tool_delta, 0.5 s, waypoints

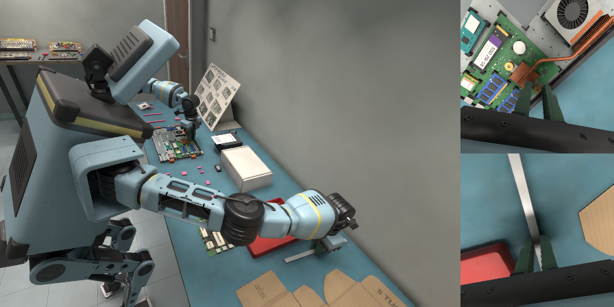R 359 696 452, 0 100 0, 35 0 -93, 12. L -151 676 1067, 0 100 -1, 59 0 81, 19. Base. Camera 713, 5 58 81, 100 -9 0

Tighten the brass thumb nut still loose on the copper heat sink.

R500500500500500500488 L501499500500500500500 B500500500
